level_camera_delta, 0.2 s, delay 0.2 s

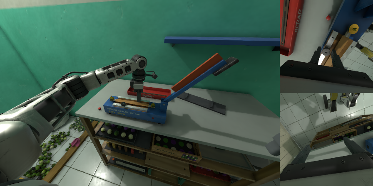R 338 205 74, 0 100 0, -93 0 38, 110. L -5 332 443, 0 100 0, -3 0 -100, 34. Base. Camera 426, 0 56 83, 100 0 0

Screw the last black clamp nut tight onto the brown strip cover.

R500500500 L500500500501487500466 B500500500
